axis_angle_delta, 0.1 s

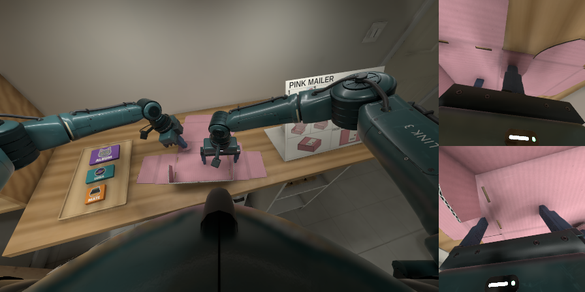R 467 -3 15, 11 1 -99, -6 100 0, 110. L 534 146 30, 9 -36 -93, 100 5 8, 0. Base. Head 0 50. Camera 103 -1 532, 65 0 -76, 0 -100 0

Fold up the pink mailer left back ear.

right position: 0.0 -0.1 -1.3; rotation: 0.71 0.16 0.69 0.5; gripper: 11.0
left position: 0.1 -1.1 -1.7; rotation: -0.03 0.12 0.99 0.6; gripper: 0.0
base: 0.0 0.0 0.1
head: 0.1 -0.1
